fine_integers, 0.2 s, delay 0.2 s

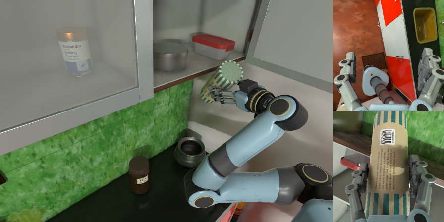R 313 -421 678, 45 -88 -17, 80 48 -35, 72. L 310 504 638, 59 -1 -80, 48 -80 36, 104. Camera 462 150 952, 5 -82 -57, -100 -8 3
31290,-42076,67758,6630,17412,-10524,7159,30987,50411,63753,26605,8869,8730,10398

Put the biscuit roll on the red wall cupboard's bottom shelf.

30428,-44969,77854,8469,15279,-9255,6330,30982,50377,63773,26606,8867,8726,10400
